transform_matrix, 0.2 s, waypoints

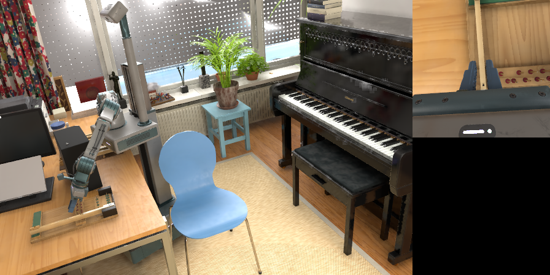R 557 527 100, 50 -16 -85, -31 -95 0, 15. Base. Camera 830 2021 1039, -53 -73 -44, -77 63 -12
matrix: 0.812 -0.307 0.497 0.557 -0.263 -0.952 -0.160 0.527 0.522 -0.001 -0.853 0.100; gripper: 0.015
base: 0.000 0.000 0.000

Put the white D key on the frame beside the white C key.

matrix: 0.812 -0.308 0.497 0.547 -0.262 -0.952 -0.161 0.531 0.522 0.001 -0.853 0.125
